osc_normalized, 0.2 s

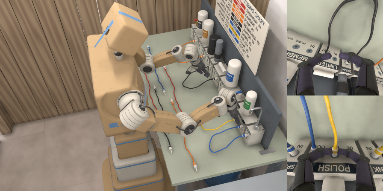R 579 -145 62, 35 -1 -94, 1 100 0, 8, tips 0 -13 129, 0 12 130. L 511 199 102, 42 6 -91, -42 90 -14, 17, tips 0 17 130, 0 -16 130. Base. Camera -27 -1059 1428, 8 66 -74, 98 -20 -7

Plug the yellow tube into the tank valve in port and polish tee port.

[-0.006, -0.001, 0.005, 0.000, 0.000, 0.000, 1.00, 0.000, -0.048, 0.032, 0.000, 0.072, 0.052, -0.004, 0.000, 0.002, 0.000, 0.000, 0.000, 0.73, 0.000, 0.000, 0.000, 0.000, 0.000, 0.000, 0.000, 0.000, 0.000]
